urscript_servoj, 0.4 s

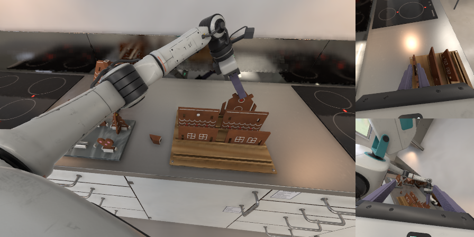R joints 19 50 61 132 -40 88 -21, 234 -239 413, 36 93 -7, 88 -32 35, 128. L joints 81 8 -53 43 -100 80 -42, 674 16 130, 19 -54 -82, -94 -34 0, 17. Torso joints 390. Base. Head 25 44. Camera 144 35 455, 64 31 -70, 43 -90 0
servoj([0.3299, 0.8653, 1.0563, 2.3122, -0.7027, 1.5339, -0.3649]) # right
rq_move(0) # right
servoj([1.4126, 0.1478, -0.9316, 0.7535, -1.7390, 1.3995, -0.7262]) # left
rq_move(221) # left
set_torso([0.390])
set_base([0.000, 0.000, 0.0000])
set_head([0.4428, 0.7766])

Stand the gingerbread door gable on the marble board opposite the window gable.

servoj([1.3973, 0.1234, -0.9381, 0.7237, -1.7461, 1.3635, -0.7364]) # left
set_base([0.000, 0.000, 0.0001])
set_head([0.4419, 0.7751])
